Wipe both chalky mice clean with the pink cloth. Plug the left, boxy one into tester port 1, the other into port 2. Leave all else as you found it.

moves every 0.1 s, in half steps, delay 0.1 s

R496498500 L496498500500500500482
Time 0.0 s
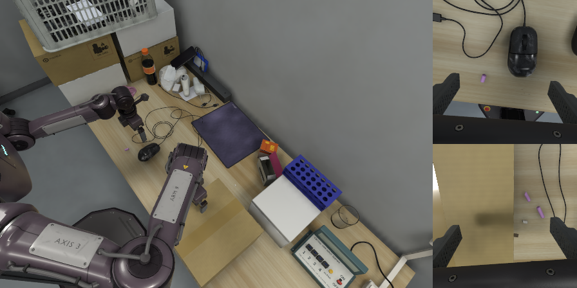C558 R485719324500600500433500574110e472621258 L420738406500600500567500426110e338687367

L478500511504492498500
L451504530510482496471
L424506543512478497500
L408506550512480497476
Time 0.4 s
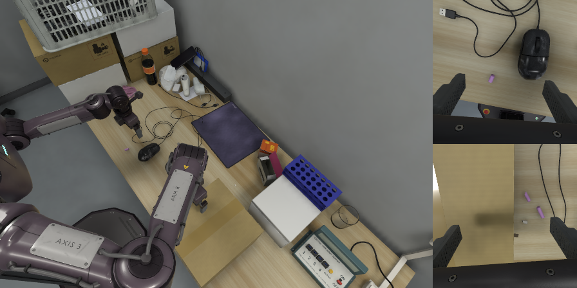C558 R485719324499600500433500574110e472621258 L413738410501600505574503432089e333688367

L404506552510482496500
L404508550508484498491
L404508550508486498500
L404508550508486498493
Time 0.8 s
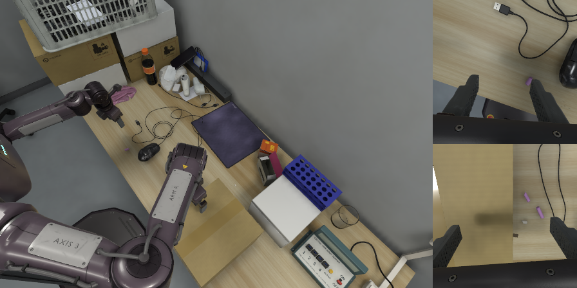C558 R484719324500600500433500574110e472621258 L392740421502599512582505443063e318688364

L404508550508484498500
R498498500 L404508550510484498500
L408506546512480498500
L416504541514476497500
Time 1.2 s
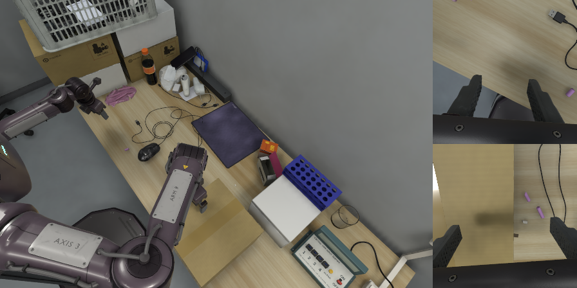C558 R485719324500600500433500574110e472621258 L371742433502598519588508454056e310687356

L441502530512480497500
hold
L496500502
hold
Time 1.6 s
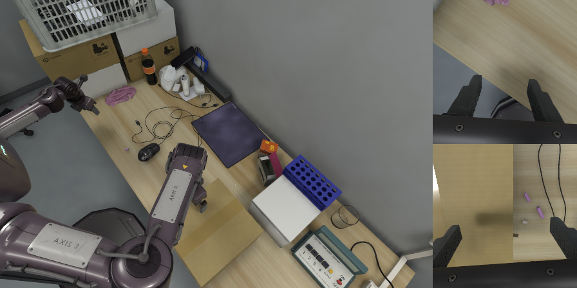C558 R485719324500600500433500574110e472621258 L362742437501597526593508465056e306686352

hold
B502504497
B507515489
B513530478
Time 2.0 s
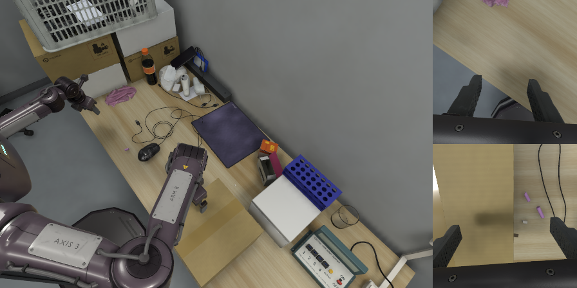C558 R485719324499600500433499574110e472621258 L362742438501597526593509464056e305686353

B519542469
L494506512498500500500 B522548464
B524550463
B522547466
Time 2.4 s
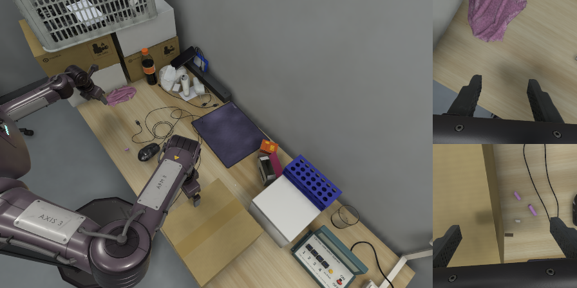C558 R479719332500600500441500580110e462621266 L369743457503597525589509455056e305686374

B518538471
L500494490 B512526480
B505511491
hold
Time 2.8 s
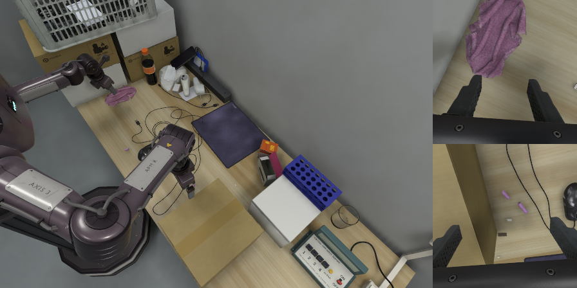C558 R476719338500600500447500585110e452621273 L376743471505597524585509448056e305686397

hold
hold
hold
hold
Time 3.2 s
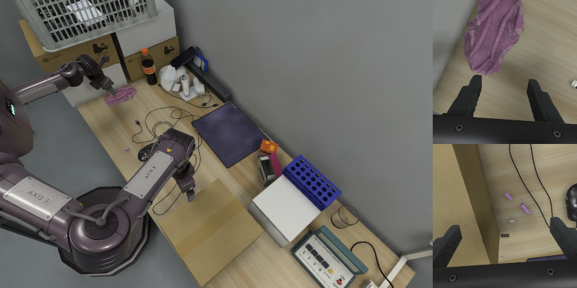C558 R477719336500600500447500585110e452621273 L376742469505597525585509448056e305686396

hold
hold
hold
hold
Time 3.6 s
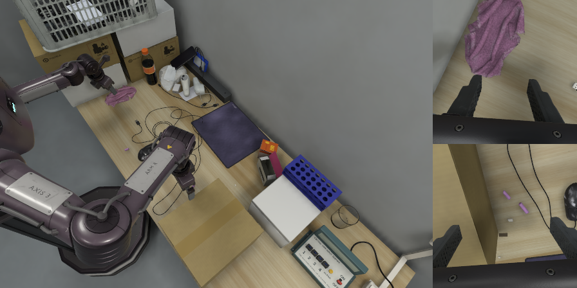C558 R476719337500600500447500585110e452621273 L376742470505597525585509448056e305686396

hold
hold
R498500506500496500500
R498502508500490498500
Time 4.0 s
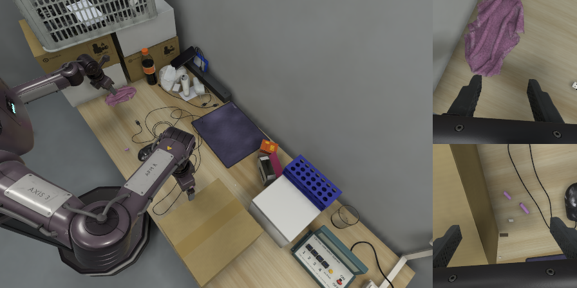C558 R477719337500600500446500584110e453621274 L376742470505597525585509448056e305686396

R500504510500484498500
R499504514498478496500e505512516
R499506520498472496500e505514516
R501508524500466496500e507514522
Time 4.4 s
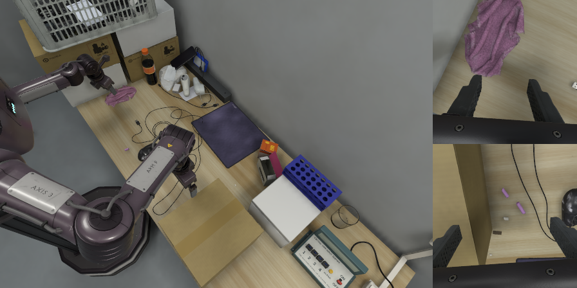C558 R477720340502600500435501576110e453622275 L376742470505597525585509448056e305686396

R501510528498462494500e507516524
R499510530498458494500e507518526
R495514534498452494500e505524526
R494514540498448494500e505528530
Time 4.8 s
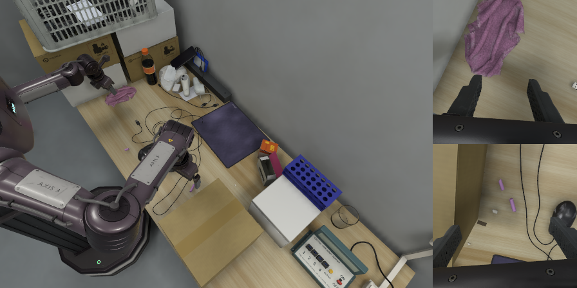C558 R477724347506600500413505549110e455627281 L376742470505597525585509448056e305686396

R492516542496444494500e505528534
R490518544496440494500e503530536
R486520547496438494500e501532536
R482522551496436494500e498536538
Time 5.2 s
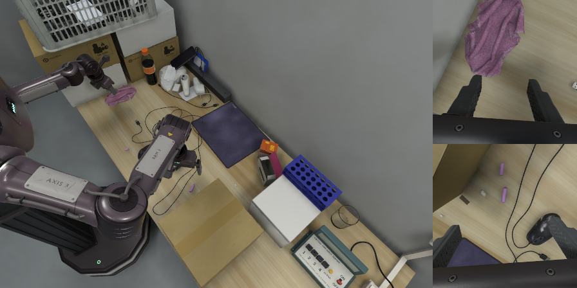C558 R476727356510600501401509512110e455632287 L376742470505597525585509448056e305686396

R480522551496434494500e494540538
R476522551494432494500e492540538
R470522553494432494500e488544540
R466524553494432496500e486544539
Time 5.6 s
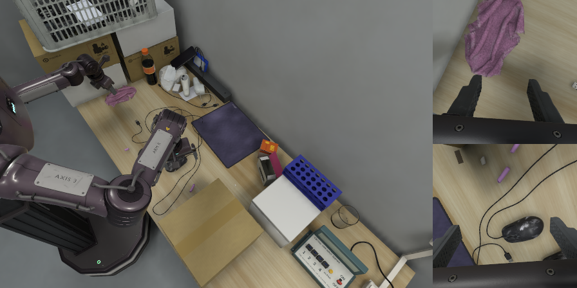C558 R470733369513599503411513456110e453642296 L376742470505597525585509448056e305686396

R464524551494430496500e482544537
R462524550494430496500e480544537
R458522548494432496500e476544537
R456522544494434496500e475542535
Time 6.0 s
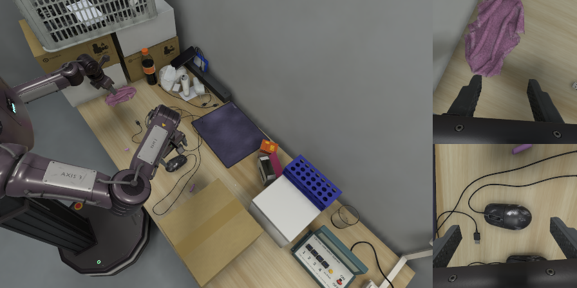C558 R462739380514599505446512416110e449652304 L376742470505597525585509448056e305686396

R452522542494436498500e471542533
R450522538494438498500e469542533
R450522536494440498500e469538531
R451520532494442500500e467536529
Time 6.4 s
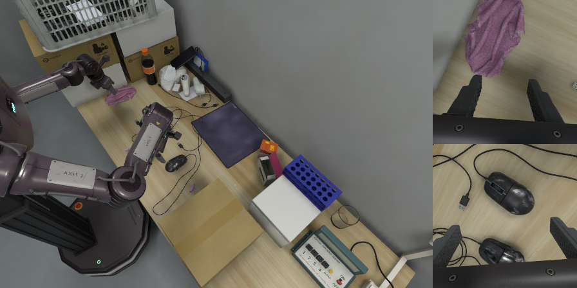C558 R452744389512599506491508401110e442661311 L376743470505597525585509448056e305686396

R451518528494444500500e465534527
R451518524494446500500e465532525
R453516520494450500500e467528523
R455514518494454502500e469526521
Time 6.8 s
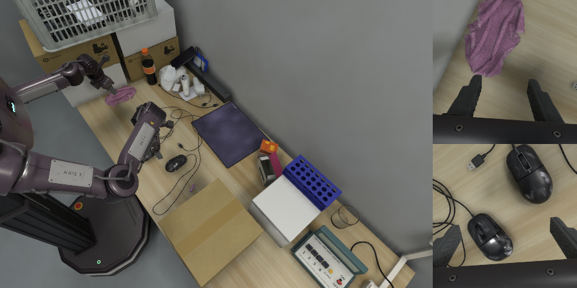C558 R441748395510599506531503405110e435668316 L376743470505597525585509448056e305686396

R459512514496458502500e469522519
R461512512496462502500e471520515
R464510508496468502500e473518513
R468508507498472504500e478514511
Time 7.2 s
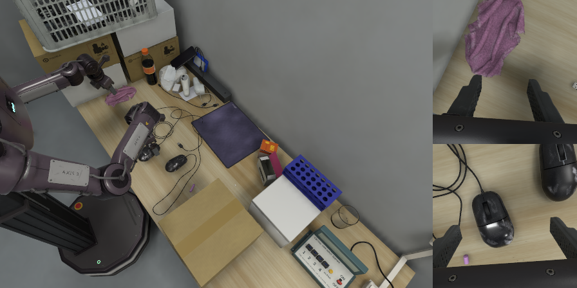C558 R434751398507600505555500417110e430672319 L376743470505597525585509448056e305686396

R472506507498474504500e482510509
R476506503498478502500e484510509
R482504501498484500500e486508507
R488502502500490500500e490504506
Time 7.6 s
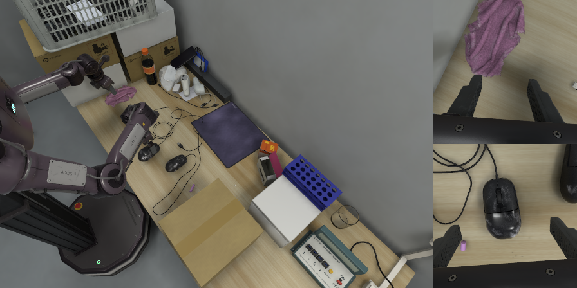C558 R428753400504600503570500429110e424675321 L376743470505597525585509448056e305686396

R492500500500494502500
hold
hold
hold
hold
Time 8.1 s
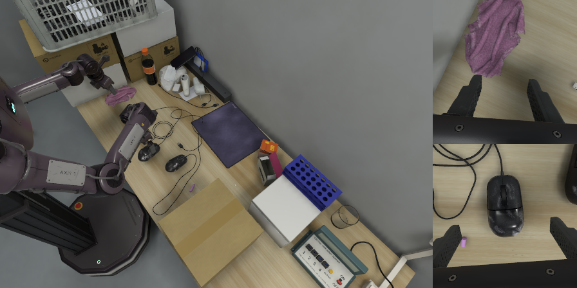C558 R427753400503600503572500431110e424675321 L376743470505597525585509448056e305686396

hold
R498498496
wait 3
R498500498 L500502498
R498510498e500512500 L500510498e502514504
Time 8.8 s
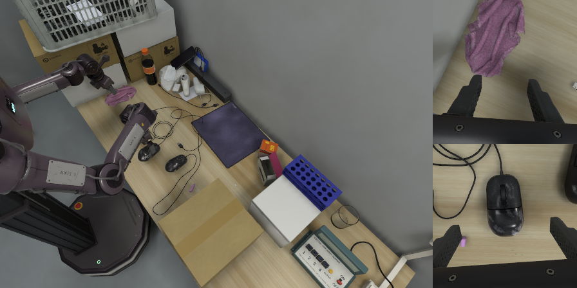C558 R427753400503600503572500431110e424675321 L376743470505597525585509448056e305686396

R500522498e500526500 L498520498e502526502
R500524498e500528502 L498524498e502528502
R500512498e502516502 L500514498e502518502
R498502498
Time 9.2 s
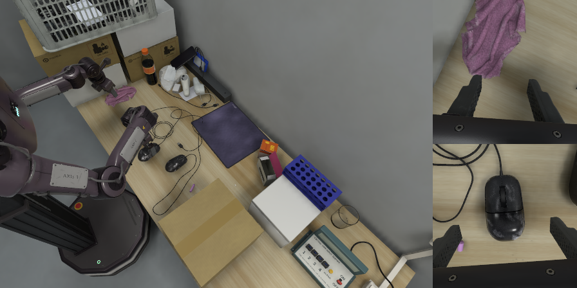C558 R427757400503600503572500431110e424680321 L376747470505597525585509448056e305690396

hold
hold
hold
L481496521
L466496543
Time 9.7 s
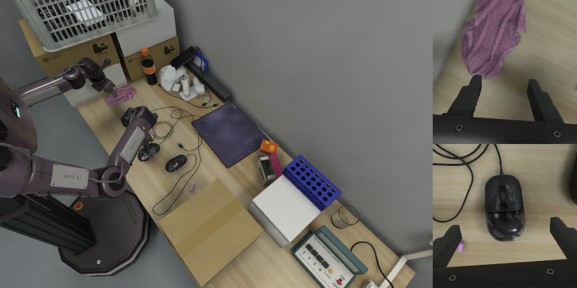C558 R427757399503600503572500431110e424680321 L375747471505597525585509448056e305691396

L473498531
L490498510500498500500
hold
hold
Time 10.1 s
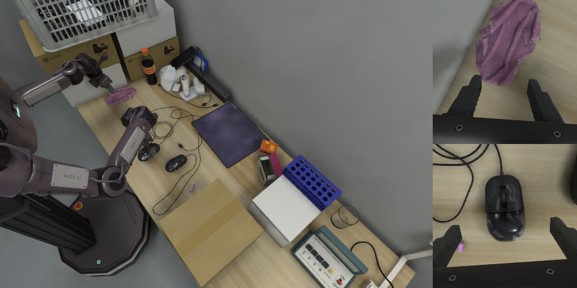C558 R427757400503600503572500431110e424680321 L371747477505597525585509449056e308691394

hold
hold
L498498496
hold
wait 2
